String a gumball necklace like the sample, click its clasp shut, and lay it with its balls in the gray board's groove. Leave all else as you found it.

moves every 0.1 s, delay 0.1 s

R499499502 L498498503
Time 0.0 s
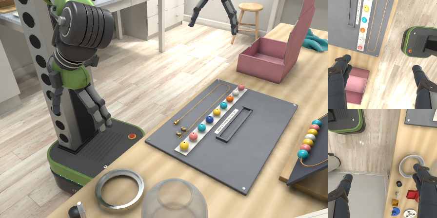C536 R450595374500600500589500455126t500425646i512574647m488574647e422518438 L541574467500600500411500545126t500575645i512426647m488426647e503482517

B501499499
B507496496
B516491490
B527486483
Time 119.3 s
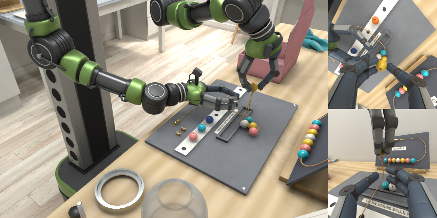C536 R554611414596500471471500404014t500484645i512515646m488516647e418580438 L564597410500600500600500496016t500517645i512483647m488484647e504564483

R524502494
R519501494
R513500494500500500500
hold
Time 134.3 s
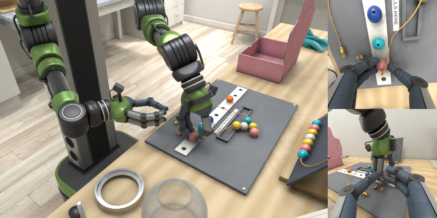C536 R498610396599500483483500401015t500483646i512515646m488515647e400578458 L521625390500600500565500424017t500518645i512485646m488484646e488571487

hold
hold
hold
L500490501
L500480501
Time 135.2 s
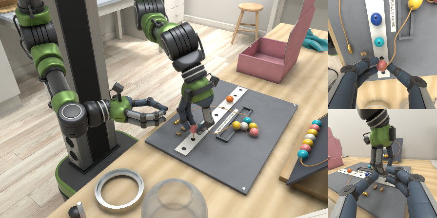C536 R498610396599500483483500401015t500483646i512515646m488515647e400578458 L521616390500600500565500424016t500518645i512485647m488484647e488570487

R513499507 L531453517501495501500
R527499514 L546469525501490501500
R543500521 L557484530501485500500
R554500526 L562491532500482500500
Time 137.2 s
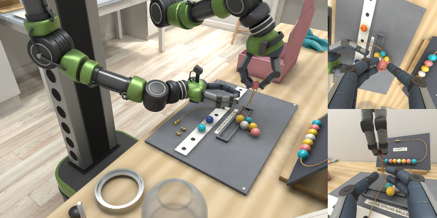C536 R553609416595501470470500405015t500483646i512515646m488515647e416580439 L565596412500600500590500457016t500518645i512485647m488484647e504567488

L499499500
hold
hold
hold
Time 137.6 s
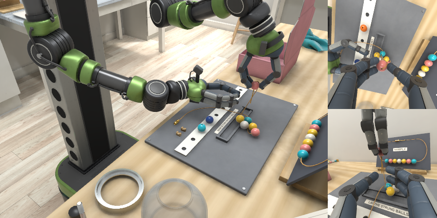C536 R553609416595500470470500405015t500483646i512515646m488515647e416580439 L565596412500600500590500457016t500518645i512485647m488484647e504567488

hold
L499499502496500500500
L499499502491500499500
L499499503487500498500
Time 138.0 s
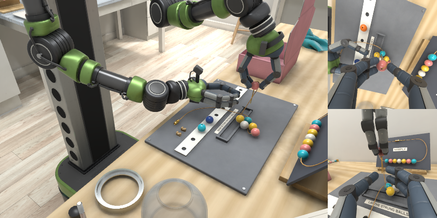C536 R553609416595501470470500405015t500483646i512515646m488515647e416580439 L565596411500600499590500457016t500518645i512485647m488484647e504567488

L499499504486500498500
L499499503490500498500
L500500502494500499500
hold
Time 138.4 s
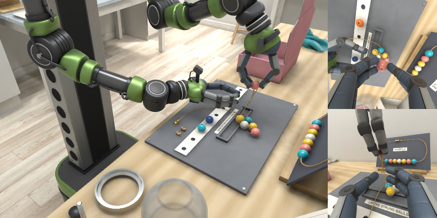C536 R553609416595500470470500405015t500483646i512515646m488515647e416580439 L565596412502599485590492458016t500518645i512485647m488484647e501571494

hold
L499499501
hold
hold
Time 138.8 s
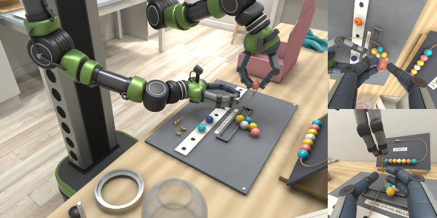C536 R553609416595501470470500405015t500483646i512515646m488515647e416580439 L565596412502599483590491458016t500518645i512485647m488484647e501571495

hold
hold
hold
hold
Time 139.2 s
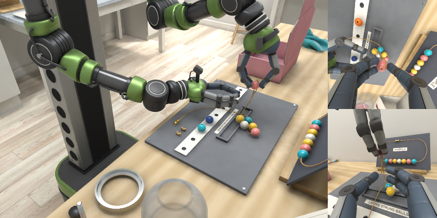C536 R553609416595500470470500405015t500483646i512515646m488515647e416580439 L565596412502599483590491458016t500518645i512485647m488484647e501571495

hold
hold
hold
hold
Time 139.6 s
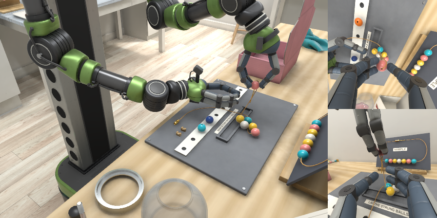C536 R553609416595500470470500405015t500483646i512515646m488515647e416580439 L565596412502599483590491458016t500518645i512485647m488484647e501571495

hold
hold
hold
hold
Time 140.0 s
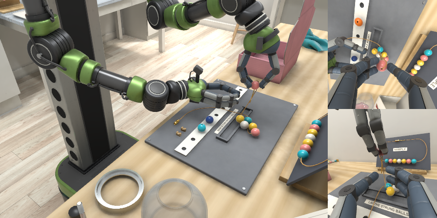C536 R553609416595500470470500405015t500483646i512515646m488515647e416580439 L565596412502599483590491458016t500518645i512485647m488484647e501571495

R491502493 L491501498503500500500
R482504486 L482503495505500501500
R473506479 L475505489507500501500
R470506477500500499500 L473505485508500501500
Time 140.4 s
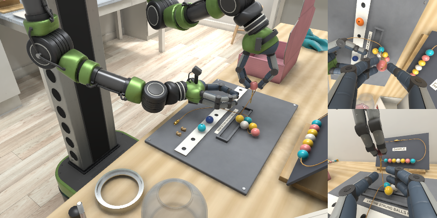C536 R551610414595501470470500405015t500483646i512515646m488515647e414580439 L563596411502599485590492458016t500518645i512485647m488484647e500571494

R472506478 L475504480509500501500
R477504482 L479504478509500501500
R485503489 L485502479507500501500
L489502483505500501500
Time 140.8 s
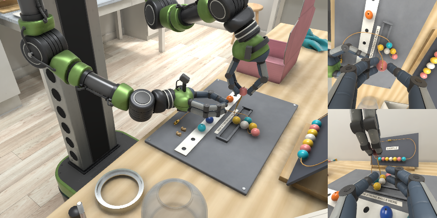C536 R541612407596500470470500404015t500483646i512515646m488515647e410580440 L555598406501600495590497457016t500518645i512485647m488484647e499569488

L493501489503500501500
R499499500
hold
hold
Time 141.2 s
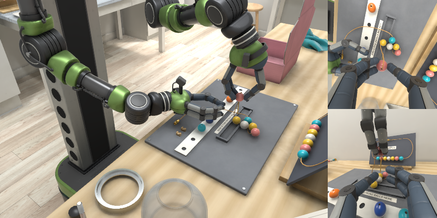C536 R540612405596500470470500404015t500483646i512515646m488515647e409580441 L552599401500600500590500457016t500518645i512485647m488484647e499566483

hold
hold
hold
hold
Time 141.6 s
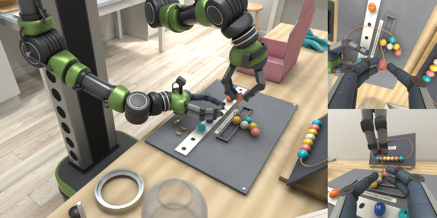C536 R540612405595500470470500405015t500483646i512515646m488515647e409580441 L552599401500600500590500457016t500518645i512485647m488484647e499566483

R509494498
R517489495
R524488492
R524492492 L500499501
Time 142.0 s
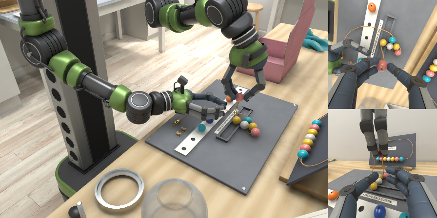C536 R542611404595500470470500405015t500483646i512515646m488515647e411580440 L552599401500600500590500457016t500518645i512485647m488484647e499566483

R520496494
R515498496
R509498498
hold
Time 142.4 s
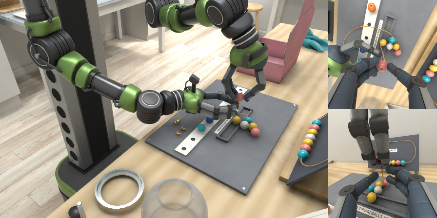C536 R549609402595500470470500405015t500483646i512515646m488515647e417580437 L552599401500600500590500457016t500518645i512485647m488484647e499566483

hold
hold
Rt500504500i500496500m500496500
Rt500505500m500495500
Rt500505500i500496500m500495500
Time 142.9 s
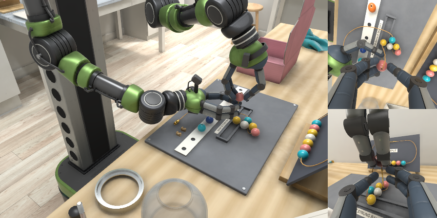C536 R550609401595500470470500405013t500484646i512515646m488515647e418580437 L552599401500600500590500457016t500518645i512485647m488484647e499566483

Rt500505500i500495500m500495500
Rt500505500m500495500
Rt500505500i500495500m500495500
Rt500502500i500495500m500495500
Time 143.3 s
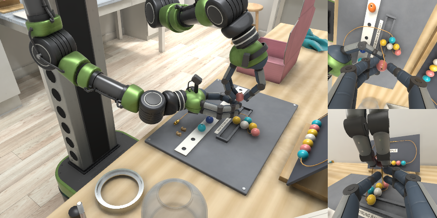C536 R550609401595500470470500405002t500490646i512510647m488509647e418580437 L552599401500600500590500457016t500518645i512485647m488484647e499566483

Rt500502499i500499499m500498499
Rt500506497i500497498m500496498
Rt500511495i500493497m500492496
Rt500510496
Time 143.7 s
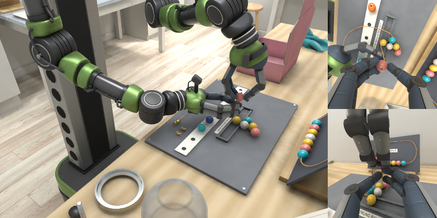C536 R550609401595500470470500405000t500491646i512508647m488507647e418580437 L552599401500600500590500457016t500518645i512485647m488484647e499566483

hold
hold
Rt500507497i500494498m500494498
Rt500501499i500499499m500499499
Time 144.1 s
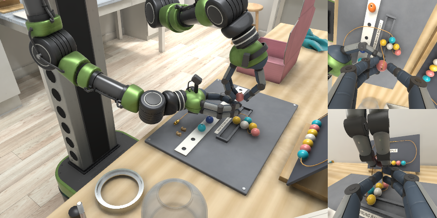C536 R550609401595500470470500405000t500492645i512508647m488507647e418580437 L552599401500600500590500457016t500518645i512485647m488484647e499566483

Rt500495500i500504500m500505500
Rt500493500i500506500m500507500
Rt500493500i500506500m500507500
Rt500496500i500503500m500504500
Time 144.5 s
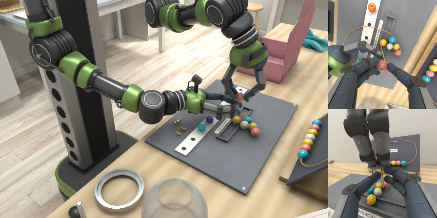C536 R550609401595500470470500405007t500487645i512512647m488512647e418580437 L552599401500600500590500457016t500518645i512485647m488484647e499566483

hold
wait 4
R498499501
hold
hold
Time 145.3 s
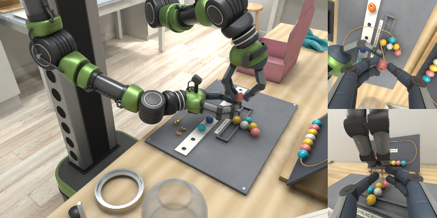C536 R550609401595500470470500405012t500485645i512514647m488514647e418580437 L552599401500600500590500457016t500518645i512485647m488484647e499566483

hold
hold
Rt500505500i500495500m500494500
hold
Rt500505500i500495500m500494500
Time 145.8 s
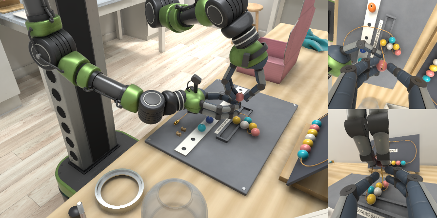C536 R550609401595500470470500405008t500487646i512512647m488512647e418580437 L552599401500600500590500457016t500518645i512485647m488484647e499566483

Rt500505500i500494500m500494500
Rt500505500i500494500m500495500
Rt500501499i500499499m500498499
Rt500504498i500498498m500497498
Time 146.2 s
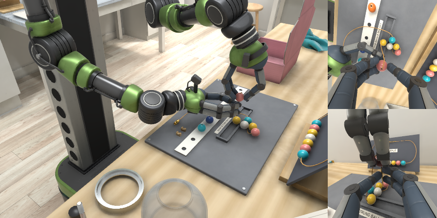C536 R550609401595500470470500405000t500491646i512507648m488507648e418580437 L552599401500600500590500457016t500518645i512485647m488484647e499566483

Rt500507496i500495497m500494497
hold
Rt500507497i500494498
hold
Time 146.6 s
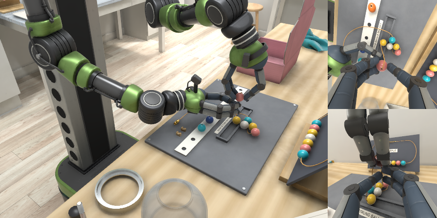C536 R550609401595500470470500405000t500492645i512507646m488506647e418580437 L552599401500600500590500457016t500518645i512485647m488484647e499566483

hold
R500502501 L499495501
R500504501 L500492501
R499507501t500504498i500496498m500496498 L503492500
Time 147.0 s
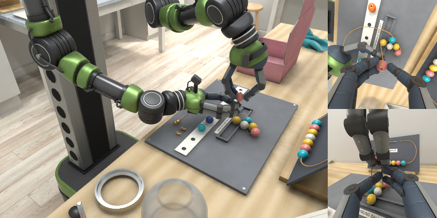C536 R550609401595500470470500405000t500492645i512507647m488507647e418580437 L552598401500600500590500457016t500518645i512485647m488484647e499566483

R499508501 L508496498
R499509501 L512506497
R500509501 L515515496
R500509501 L516521497
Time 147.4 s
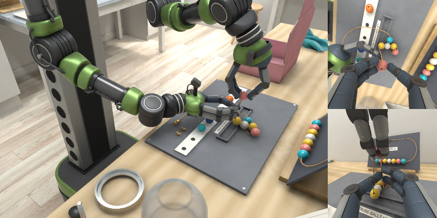C536 R550612401595500470470500405000t500492645i512507646m488507647e419580436 L555598400500600500590500457016t500518645i512485647m488484647e501565482

R499507501 L516521496
R499504501 L511514497
hold
hold
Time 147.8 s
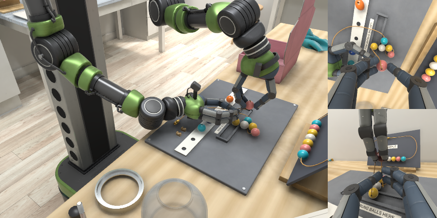C536 R550615402595500470470500405000t500492645i512507646m488506647e420580436 L560604399499600500590501457016t500518645i512485647m488484647e503564481

hold
hold
hold
Lt500496499
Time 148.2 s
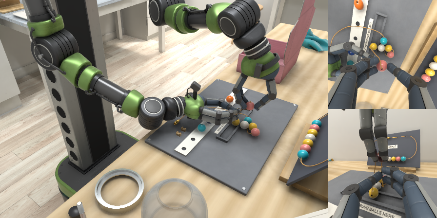C536 R550615402595500470470500405000t500492645i512507646m488506647e420580436 L560605399500600500590500457016t500518645i512485647m488484647e503564481

Lt500500499i500499499m500500499
Lt500505500i500494500m500494500
Lt500508500i500491500m500491500
Lt500508500i500491500m500492500
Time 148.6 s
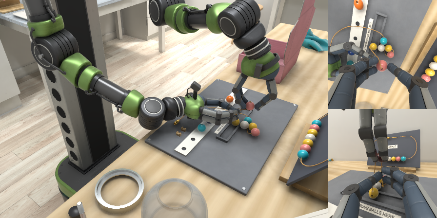C536 R550615402595500470470500405000t500492645i512507646m488507647e420580436 L560605399500600500590500457022t500520645i512482646m488481646e503564481

Lt500505500m500495500
Lt500502500i500498500
hold
hold
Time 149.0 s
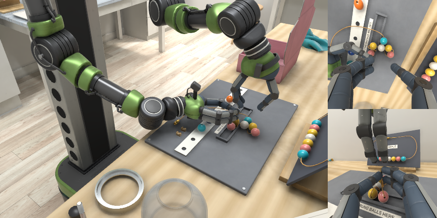C536 R550615402595500470470500405000t500492645i512507646m488507647e420580436 L560605399500600500590500457034t500526645i512475646m488475646e503564481

hold
L501498501
L505492500500497500500
L509486500500495500500
L515481499500492500500
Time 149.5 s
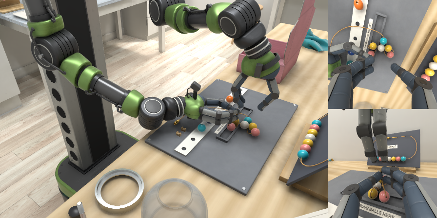C536 R550615402595500470470500405000t500492645i512507646m488507647e420580436 L560604399500600500591500458034t500526645i512475646m488475646e503563481

R499495501 L519480499500491500500
R498481501500501500500 L523483500500491499500
R496465500 L523487501500492500500
R493448500 L522492501500492500500
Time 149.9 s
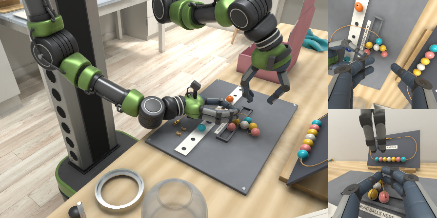C536 R550613402595500470470500405000t500492645i512507646m488507647e419580436 L566598398500600500594500466034t500526645i512475646m488475646e507560477

R490437499500502500500 L521495502500493500500
R486433499 L518498502500494499500
R479443499500502500500 L515499502500495499500
R467475499500502499500 L512500501
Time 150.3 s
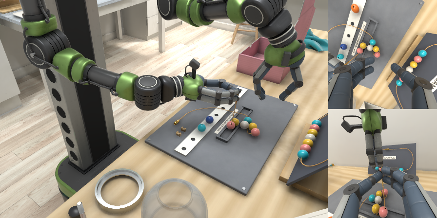C536 R547595401595501468468500405000t500492645i512507646m488507647e412580440 L573596398500600500597500474034t500526645i512475646m488475646e511556475

R457510499500502499500 L509500501500497500500
R453537499500502499500
R457549499 L500499501
R467553500500502500500 L491500499
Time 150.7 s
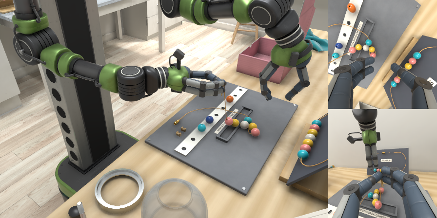C536 R535592401594500466466500406000t500492645i512507646m488507647e402580445 L577597398500600500598500478034t500526645i512475646m488475646e513554473

R477551501 L484500497
R488541501 L478500496
R494530501500501500500 L479499496
R498516501 L485499497
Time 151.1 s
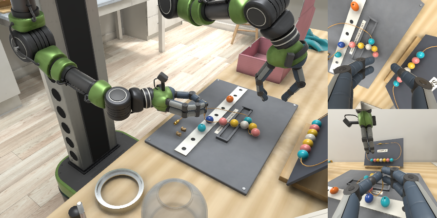C536 R526609400594500465465500406000t500492645i512507646m488507647e399579448 L573597397500600501598500478034t500526645i512475646m488475646e511555474

R499507501
hold
hold
R500502500
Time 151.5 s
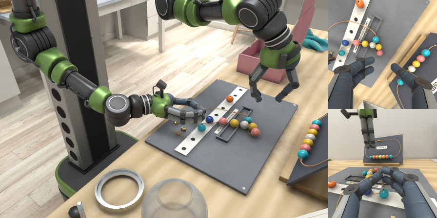C536 R525613400593500464464500407000t500492645i512507646m488507647e400580447 L569597396500600500598500478034t500526645i512475646m488475646e509556474

R501505500
R501508500
R500509500
R499509501
